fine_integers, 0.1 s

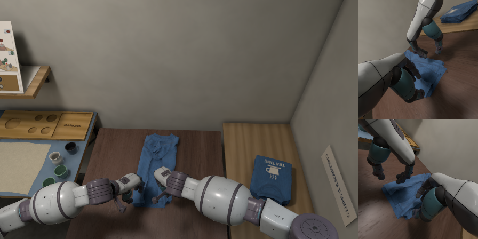R 641 13 104, 2 0 -100, 72 69 1, 37, tips 21 29 153, 30 86 154, 6 86 154. L 581 132 95, 3 -1 -100, -96 27 -4, 36, tips 21 -30 153, 30 -86 155, 6 -86 154. Base. Camera 123 -239 1218, 62 21 -75, 29 -96 -2
64145,1309,10370,12336,28753,146,3654,2133,2939,15310,3005,8623,15417,595,8644,15448,58107,13170,9512,-18813,24852,-401,3602,2136,-2971,15291,2998,-8625,15461,601,-8601,15411,0,0,0

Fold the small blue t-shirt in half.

62064,874,7370,13084,28418,141,3633,2128,2950,15310,3007,8618,15419,621,8604,15459,58171,12978,7211,-19430,24536,-169,3622,2134,-2981,15291,3000,-8644,15415,603,-8597,15415,-1,7,-3
